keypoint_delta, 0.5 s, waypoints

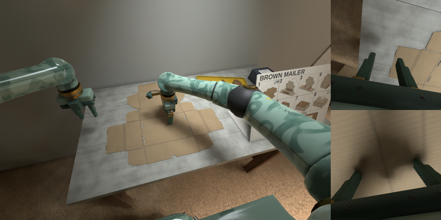R 11 537 446, 1 100 0, -22 0 98, 110. L -329 434 355, 0 100 0, 97 1 23, 44. Base. Head -14 49. Camera 552, 0 75 66, 100 0 0

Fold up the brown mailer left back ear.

R463500489505501498503499506 L498499499502501502502501500 B500501500
